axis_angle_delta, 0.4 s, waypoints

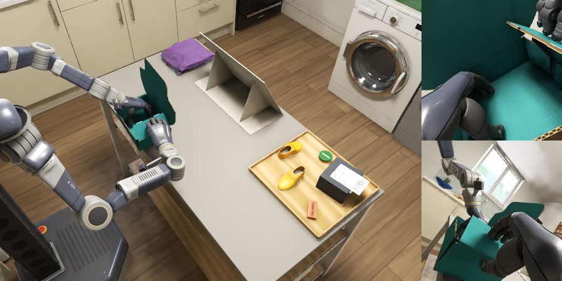R 494 -121 92, 16 75 -64, 14 63 76, 45, tips 15 17 124, 21 76 125, 4 77 125, -12 78 121, -27 80 109. L 517 26 18, 2 -17 -99, -99 10 -4, 62, tips 11 -7 123, 21 -84 126, 4 -84 125, -12 -86 122, -27 -88 109. Base. Camera 142 -994 1111, 38 53 -76, 81 -59 0

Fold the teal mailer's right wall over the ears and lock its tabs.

right position: 0.3 3.1 -1.6; rotation: -0.96 0.18 0.23 14.6; gripper: 4.6; thumb: 0.0 0.0 0.0; index: 0.1 0.1 0.1; middle: 0.0 0.1 0.0; ring: 0.0 0.0 0.0; little: 0.0 0.0 0.0
left position: -0.1 0.0 -1.3; rotation: -0.55 -0.70 0.47 0.6; gripper: 6.1; thumb: 0.4 -0.2 0.1; index: 0.0 0.0 0.0; middle: 0.0 0.0 0.0; little: 0.0 0.0 0.0
base: 0.0 0.0 0.0
